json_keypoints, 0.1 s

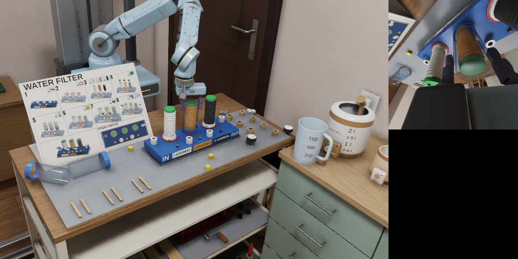R 550 84 959, 0 0 -100, 41 91 0, 57. Base. Camera 1548 -616 1584, -69 52 -51, 58 81 5
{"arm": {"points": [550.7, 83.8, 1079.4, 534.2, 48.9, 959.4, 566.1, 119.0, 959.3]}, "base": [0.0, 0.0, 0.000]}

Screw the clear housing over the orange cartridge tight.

{"arm": {"points": [550.7, 83.8, 1079.4, 531.5, 44.0, 959.4, 568.7, 123.9, 959.3]}}
